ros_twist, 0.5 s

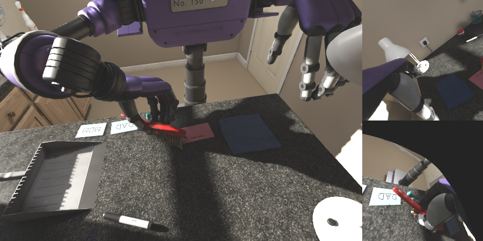R 606 -271 971, 8 13 -99, -82 57 1, 30, tips 26 51 218, 36 107 219, 7 107 219, -22 107 213, -48 106 191. L 644 162 1132, 0 0 -100, -100 0 0, 168, tips 26 19 216, 37 -182 218, 7 -183 219, -22 -184 213, -49 -181 180. Camera 1068 -201 1423, -71 5 -70, 14 99 -7

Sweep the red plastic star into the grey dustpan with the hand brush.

right_twist: {linear: {x: 0.066, y: -0.083, z: -0.003}, angular: {x: -0.07, y: 0.06, z: -0.58}}
right_gripper: {position: 0.015}
right_thumb: {thumb_x: 0.000, thumb_y: 0.000, thumb_z: 0.000}
right_index: {index_x: 0.000, index_y: 0.000, index_z: 0.000}
right_middle: {middle_x: 0.000, middle_y: 0.000, middle_z: 0.000}
right_ring: {ring_x: 0.000, ring_y: 0.000, ring_z: 0.000}
right_little: {little_x: 0.000, little_y: 0.000, little_z: 0.000}
left_twist: {linear: {x: 0.000, y: 0.000, z: 0.000}, angular: {x: 0.00, y: 0.00, z: 0.00}}
left_gripper: {position: 0.168}
left_thumb: {thumb_x: 0.000, thumb_y: 0.000, thumb_z: 0.000}
left_index: {index_x: 0.000, index_y: 0.000, index_z: 0.000}
left_middle: {middle_x: 0.000, middle_y: 0.000, middle_z: 0.000}
left_ring: {ring_x: 0.000, ring_y: 0.000, ring_z: 0.000}
left_little: {little_x: 0.000, little_y: 0.000, little_z: 0.000}
